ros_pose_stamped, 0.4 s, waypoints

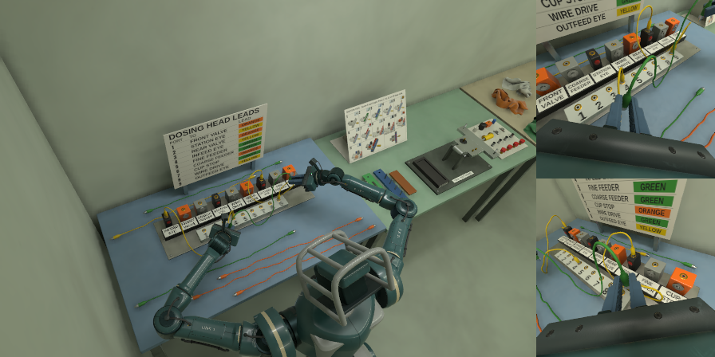R 620 -203 167, 62 59 -51, 70 -71 4, 13. L 536 139 132, 61 -47 -64, -69 -71 -13, 13. Base. Camera -211 456 1451, 53 -34 -77, -47 -88 7
right_pose: {position: {x: 0.6197, y: -0.2026, z: 0.1674}, orientation: {x: -0.800, y: -0.340, z: -0.463, w: 0.172}}
right_gripper: {position: 0.0131}
left_pose: {position: {x: 0.5357, y: 0.1390, z: 0.1322}, orientation: {x: 0.829, y: -0.363, z: 0.412, w: 0.104}}
left_gripper: {position: 0.0131}
base: {forward: 0.0000, left: 0.0000, turn_left: 0.000}

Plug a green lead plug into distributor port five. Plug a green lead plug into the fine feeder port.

right_pose: {position: {x: 0.6683, y: -0.2039, z: 0.1279}, orientation: {x: -0.788, y: -0.308, z: -0.499, w: 0.189}}
right_gripper: {position: 0.0105}
left_pose: {position: {x: 0.5474, y: 0.0661, z: 0.1043}, orientation: {x: 0.811, y: -0.271, z: 0.495, w: 0.151}}
left_gripper: {position: 0.0103}
